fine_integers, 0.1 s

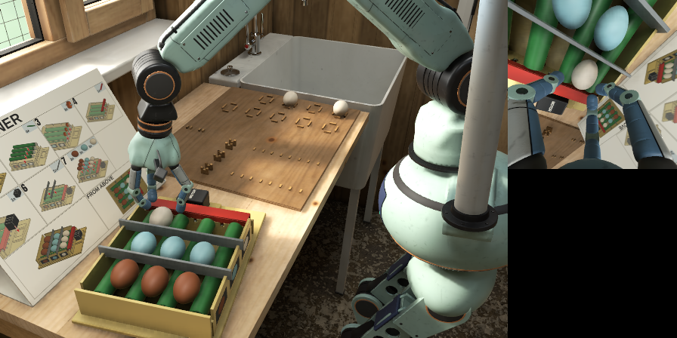R 464 360 101, 11 6 -99, 98 17 12, 38, tips 0 -55 147, 12 7 148, -10 6 148. Base. Camera -12 955 650, 34 -77 -55, -91 -41 0
46436,36011,10094,19817,23715,1895,3793,0,-5506,14693,1213,706,14774,-1035,567,14800,0,0,0

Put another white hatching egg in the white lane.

46336,31208,10833,20077,23567,1729,3978,0,-5480,14693,1213,765,14770,-1241,771,14801,-4,-7,-1
